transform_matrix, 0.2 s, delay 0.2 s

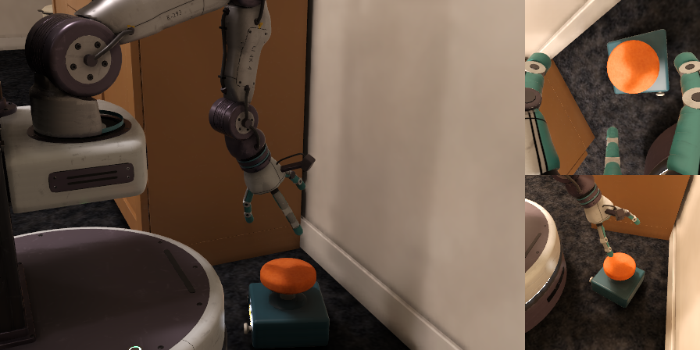R 429 94 272, 48 12 -87, -77 -42 -48, 119, tips 0 -68 123, 60 34 123, -59 34 123. Camera -56 -902 759, 38 86 -35, 91 -40 1
matrix: 0.425 -0.770 0.475 0.429 -0.899 -0.422 0.120 0.094 0.108 -0.478 -0.872 0.272; gripper: 0.119; thumb: 0.000 -0.068 0.123; index: 0.060 0.034 0.123; middle: -0.059 0.034 0.123

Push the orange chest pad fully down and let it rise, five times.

done
